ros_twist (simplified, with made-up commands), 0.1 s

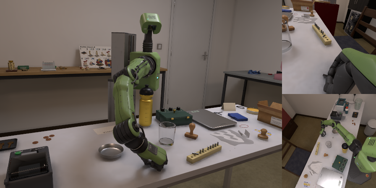R 263 -637 737, -12 40 -91, 98 18 -5, 0, tips 18 38 106, 19 54 107, 7 44 66, -10 41 59. Base. Camera 403 -1352 1196, -27 93 -24, 96 28 4

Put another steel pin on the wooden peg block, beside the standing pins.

twist: {linear: {x: 0.044, y: 0.010, z: 0.055}, angular: {x: -0.05, y: -0.19, z: 0.17}}
gripper: {position: 0.000}
thumb: {thumb_x: 0.000, thumb_y: 0.000, thumb_z: 0.000}
index: {index_x: 0.000, index_y: 0.000, index_z: 0.000}
middle: {middle_x: 0.000, middle_y: 0.000, middle_z: 0.000}
ring: {ring_x: 0.000, ring_y: 0.000, ring_z: 0.000}
cmd_vel: {linear: {x: 0.000, y: 0.000}, angular: {z: 0.00}}
